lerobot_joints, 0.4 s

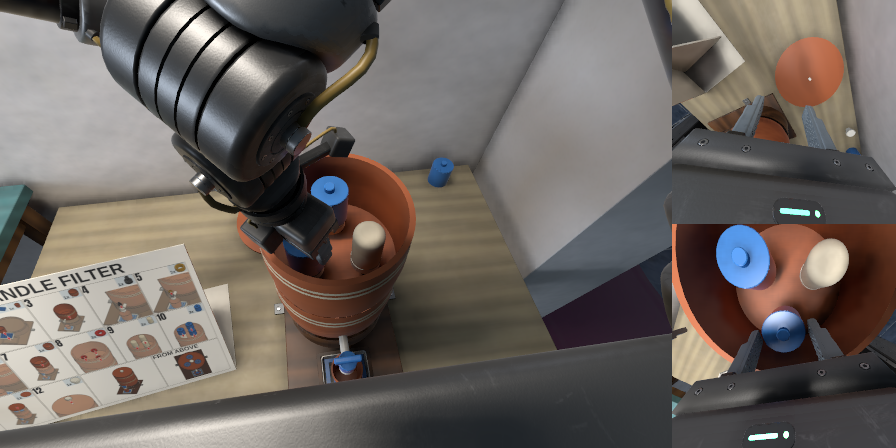R joints 129 -12 -103 123 -64 20 88, 339 8 341, 14 -14 -98, -70 -71 0, 64. L joints 114 11 -128 97 -55 20 -134, 540 131 261, 0 0 -100, 79 -62 0, 54. Torso joints 734. Base. Head -7 57. Camera 120 -9 716, 54 -7 -84, -13 -99 0
{"right_j1.pos": 128.6, "right_j2.pos": -11.8, "right_j3.pos": -103.1, "right_j4.pos": 123.1, "right_j5.pos": -63.6, "right_j6.pos": 20.2, "right_j7.pos": 87.7, "right_grip.pos": 58, "left_j1.pos": 114.5, "left_j2.pos": 11.3, "left_j3.pos": -127.7, "left_j4.pos": 97.4, "left_j5.pos": -54.7, "left_j6.pos": 19.7, "left_j7.pos": -133.8, "left_grip.pos": 49, "t1.pos": 734.2, "forward.pos": 0.0, "left.pos": 0.0, "turn_left.pos": 0.0, "pan.pos": -7.5, "tilt.pos": 57.3}

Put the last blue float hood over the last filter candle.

{"right_j1.pos": 135.9, "right_j2.pos": -4.4, "right_j3.pos": -100.6, "right_j4.pos": 121.0, "right_j5.pos": -65.1, "right_j6.pos": 29.8, "right_j7.pos": 79.7, "right_grip.pos": 69, "left_j1.pos": 114.4, "left_j2.pos": 11.1, "left_j3.pos": -127.8, "left_j4.pos": 97.2, "left_j5.pos": -54.7, "left_j6.pos": 19.7, "left_j7.pos": -133.9, "left_grip.pos": 49, "t1.pos": 734.7, "forward.pos": 0.0, "left.pos": 0.0, "turn_left.pos": 0.0, "pan.pos": -7.5, "tilt.pos": 57.3}
